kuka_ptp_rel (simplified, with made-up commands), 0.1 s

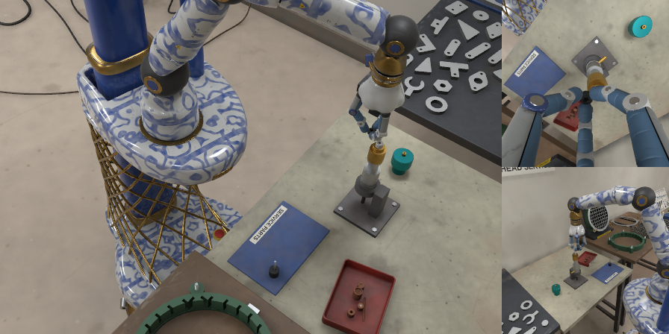R joints -26 23 10 83 -3 76 3, 464 263 274, -2 0 -100, 84 54 -1, 12, tips 0 -13 146, 13 7 146, -12 7 146. Torso joints 499. Base. Camera 983 -476 1213, -49 39 -78, 60 80 2

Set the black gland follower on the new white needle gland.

PTP_REL {A1 0.01, A2 1.04, A3 0.03, A4 -1.28, A5 -0.10, A6 0.05, A7 -0.38}
GRIP(0.0)
